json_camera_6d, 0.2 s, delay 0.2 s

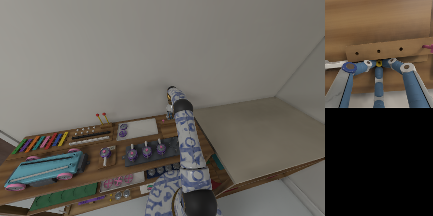R 80 91 930, 3 87 50, -93 -16 34, 11, tips 0 -15 146, 12 9 146, -9 5 144. Base. Camera 1486, 0 -75 -66
{"arm": {"position": [0.080, 0.091, 0.930], "rotation": [-0.376, 0.471, -0.798, -0.926, -0.162, 0.341], "gripper": 0.011, "thumb": [0.000, -0.015, 0.146], "index": [0.012, 0.009, 0.146], "middle": [-0.009, 0.005, 0.144]}, "base": [0.000, 0.000, 0.000]}

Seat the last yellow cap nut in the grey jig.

{"arm": {"position": [0.079, 0.089, 0.929], "rotation": [-0.376, 0.471, -0.798, -0.926, -0.162, 0.341], "gripper": 0.000, "thumb": [0.000, -0.012, 0.145], "index": [0.010, 0.006, 0.144], "middle": [-0.008, 0.005, 0.144]}, "base": [0.000, 0.000, 0.000]}
